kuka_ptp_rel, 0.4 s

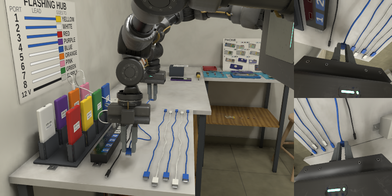R joints 101 37 -123 100 -69 1 -111, 520 -343 74, 0 -12 -99, 99 -15 2, 11. L joints 101 7 -126 90 -63 9 -95, 541 134 65, 2 12 -99, -100 -6 -2, 15. Torso joints 691. Base. Camera 416 777 394, 11 -95 -28, -99 -11 0

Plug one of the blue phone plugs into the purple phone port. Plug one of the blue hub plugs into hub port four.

R: PTP_REL {A1 1.45, A2 6.60, A3 6.53, A4 2.45, A5 5.26, A6 4.07, A7 6.10}
R: GRIP(0.2)
L: PTP_REL {A1 -1.26, A2 9.28, A3 5.81, A4 6.19, A5 7.18, A6 -6.00, A7 7.79}
L: GRIP(0.0)
